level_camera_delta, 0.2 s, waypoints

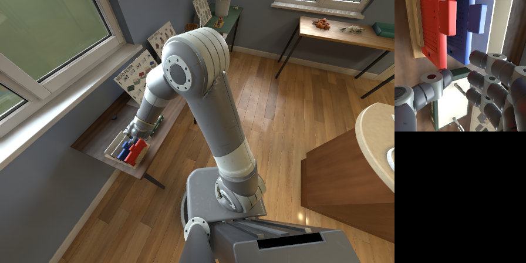R -363 694 392, -51 84 20, -78 -55 31, 20, tips 0 -23 176, 30 21 178, 0 21 178, -30 21 178. Base. Camera 1605, 0 86 51, 100 0 0

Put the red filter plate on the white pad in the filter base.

R488487469493500482499i500500499m500500500r500500500 B500500500
